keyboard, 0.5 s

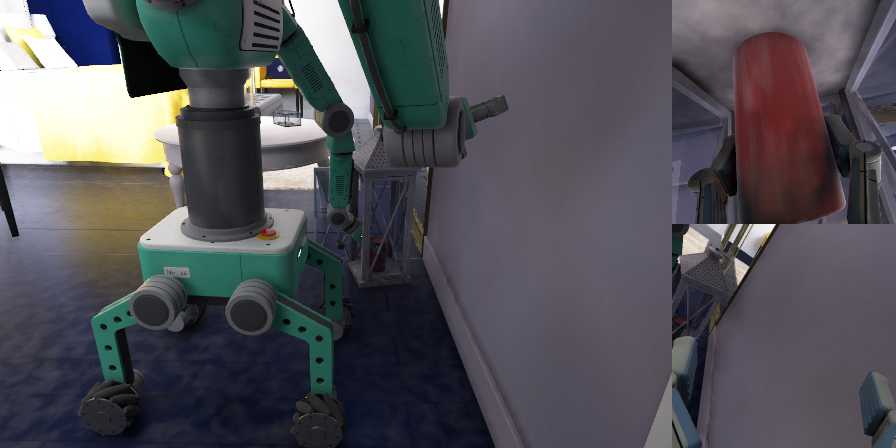R 179 90 649, 39 7 92, 85 -42 -33, 116. L 159 647 1379, 69 71 15, -21 0 98, 63. Base. Camera 741, 0 37 93, 100 -1 0

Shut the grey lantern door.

L> a5 r2 s2 z14
